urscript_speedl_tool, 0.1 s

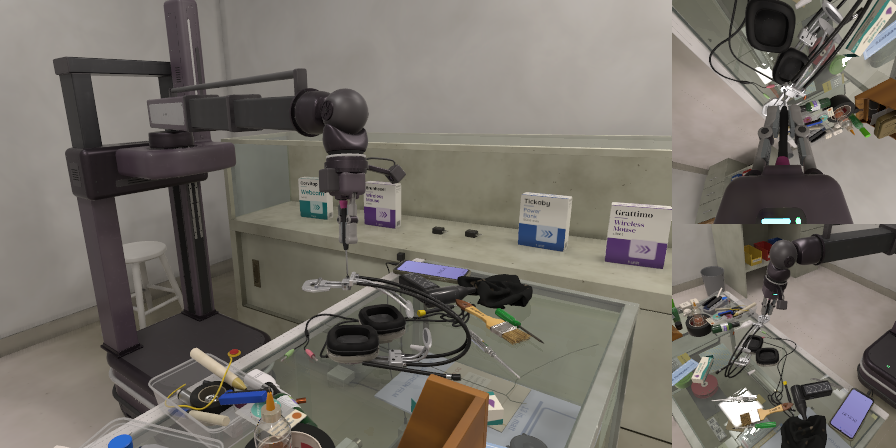R 12 206 687, -1 97 -23, 46 -20 -86, 10. Camera 396, -1 26 97, 100 3 0

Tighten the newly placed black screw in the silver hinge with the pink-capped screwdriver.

speedl(in_tool([0.002, 0.004, 0.000, -0.07, -0.07, 1.82]), a=5)
rq_move(255)
